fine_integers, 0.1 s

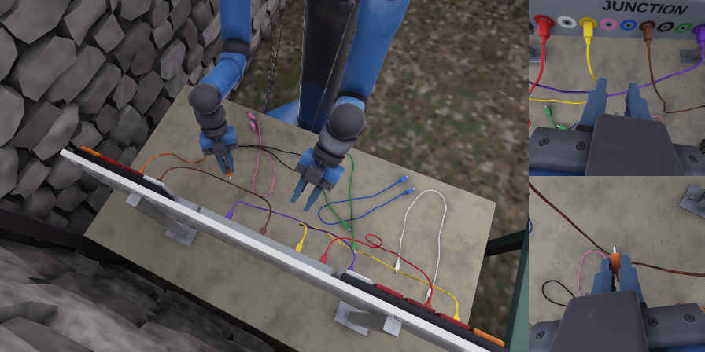R 535 56 200, 29 37 -88, 73 -68 -4, 11. L 524 299 296, 67 0 -74, 0 -100 0, 26. Base. Camera 743 393 1042, -27 -26 -93, -59 81 -5
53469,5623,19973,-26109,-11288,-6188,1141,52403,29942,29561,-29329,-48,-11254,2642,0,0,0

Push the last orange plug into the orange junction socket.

57032,8603,23439,-27716,-8147,-6651,42,52396,29958,29562,-29334,-46,-11261,2642,12,4,4
